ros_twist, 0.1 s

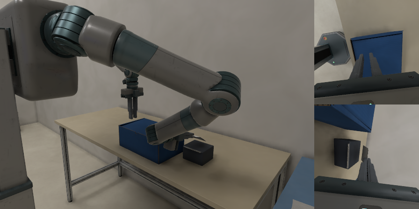R 594 -270 153, 96 1 -29, 29 0 96, 0. L 535 95 186, 0 0 -100, 100 -1 0, 20. Base. Camera -210 -812 528, 70 67 -23, 69 -72 0

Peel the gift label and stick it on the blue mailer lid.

right_twist: {linear: {x: -0.023, y: 0.032, z: 0.079}, angular: {x: -0.02, y: -0.06, z: -0.03}}
right_gripper: {position: 0.000}
left_twist: {linear: {x: 0.000, y: 0.000, z: 0.000}, angular: {x: 0.00, y: 0.00, z: 0.00}}
left_gripper: {position: 0.020}
cmd_vel: {linear: {x: 0.000, y: 0.000}, angular: {z: 0.00}}
